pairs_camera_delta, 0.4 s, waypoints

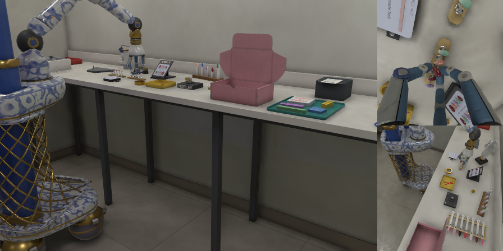R -282 -298 1977, 0 94 34, 73 -23 65, 13, tips 0 -27 147, 7 4 147, -8 4 147. Base. Camera 1153, -1 -95 -30

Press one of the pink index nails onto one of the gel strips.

position x=-1 y=+0 z=-1 rotation rx=+0.8 ry=+0.2 rz=-1.0 grip=-1 thumb thumb_x=+0 thumb_y=-1 thumb_z=+0 index index_x=-1 index_y=+0 index_z=+0 middle middle_x=+1 middle_y=-1 middle_z=-1 | base forward=+0 left=+0 turn_left=+0.0
